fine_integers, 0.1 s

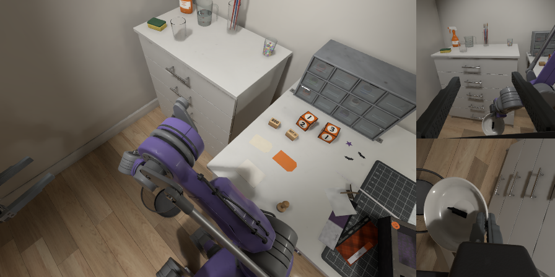R 502 -171 652, 38 -42 -82, 25 -81 53, 3. L 449 110 1025, 23 -97 -7, -97 -23 3, 80. Camera 9 -49 1477, 38 -38 -84, -71 -70 0
50159,-17055,65246,25492,4794,4235,322,44925,10975,102454,14482,-11127,13171,8000

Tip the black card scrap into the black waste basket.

49977,-16338,65829,23790,4761,4275,9,44920,10983,102457,14480,-11126,13173,8000
